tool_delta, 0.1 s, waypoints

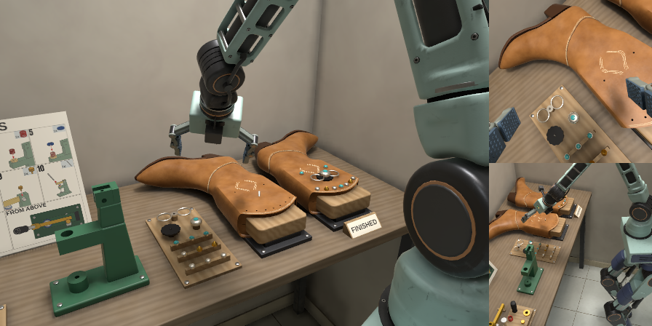R -72 347 793, -12 80 58, 99 14 2, 138. Base. Camera 1345, 0 42 91, 100 0 0

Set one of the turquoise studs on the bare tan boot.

R479495500496489540500 B500500500
